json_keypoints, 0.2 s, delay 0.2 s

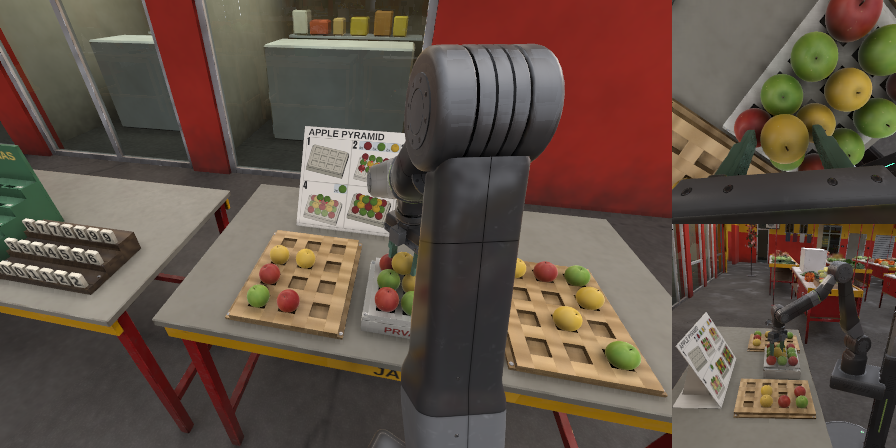R 468 235 99, 0 0 -100, -38 -93 0, 67. Base. Camera -97 51 626, 67 45 -59, 56 -83 0
{"arm": {"points": [467.3, 235.1, 219.1, 484.1, 274.7, 99.0, 451.6, 194.4, 99.2]}, "base": [0.0, 0.0, 0.000]}

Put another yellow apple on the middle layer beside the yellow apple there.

{"arm": {"points": [467.0, 237.8, 236.9, 483.9, 277.5, 116.8, 451.3, 197.1, 117.0]}, "base": [0.1, 0.1, 0.000]}
